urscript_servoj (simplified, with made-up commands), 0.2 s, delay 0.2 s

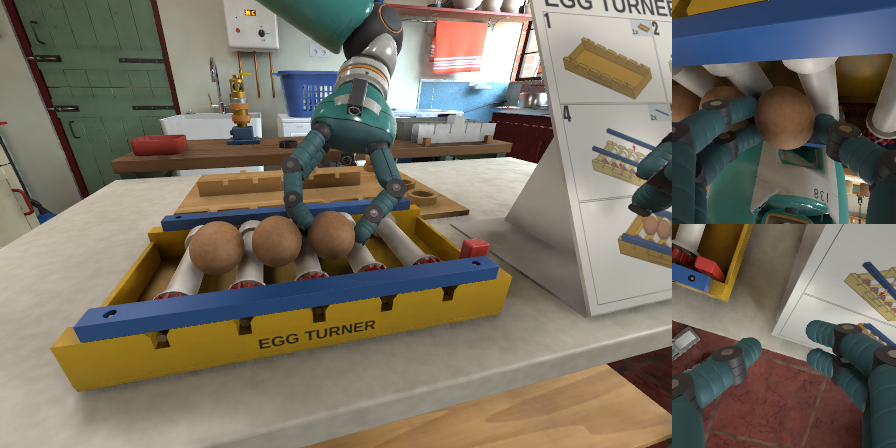R joints 102 70 -70 135 -103 73 -58, 428 -99 123, 32 23 -92, 83 -54 16, 32, tips 0 -25 145, 12 24 147, -12 24 146. L joints 115 47 -109 79 -37 91 -31, 411 129 61, -69 -6 -72, 25 -96 -15, 37, tips 0 29 145, 12 -26 147, -12 -23 147. Torso joints 425. Base. Head 22 25. Camera 187 35 171, 84 34 -42, 38 -93 0
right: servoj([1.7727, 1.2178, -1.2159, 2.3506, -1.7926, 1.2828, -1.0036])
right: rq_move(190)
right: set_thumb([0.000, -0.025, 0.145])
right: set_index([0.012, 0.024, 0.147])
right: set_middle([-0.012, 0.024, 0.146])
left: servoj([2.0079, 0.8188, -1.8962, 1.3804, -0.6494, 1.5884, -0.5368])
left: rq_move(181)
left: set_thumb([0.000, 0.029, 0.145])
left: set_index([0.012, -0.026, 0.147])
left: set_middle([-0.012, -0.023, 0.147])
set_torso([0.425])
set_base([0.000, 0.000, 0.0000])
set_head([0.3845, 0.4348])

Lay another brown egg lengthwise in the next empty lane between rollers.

right: set_index([0.012, 0.023, 0.146])
right: set_middle([-0.012, 0.024, 0.147])
left: servoj([2.0084, 0.8173, -1.8961, 1.3793, -0.6492, 1.5886, -0.5356])
left: rq_move(173)
left: set_thumb([0.000, 0.032, 0.145])
left: set_index([0.012, -0.029, 0.147])
left: set_middle([-0.012, -0.026, 0.147])
set_base([0.000, 0.000, -0.0003])
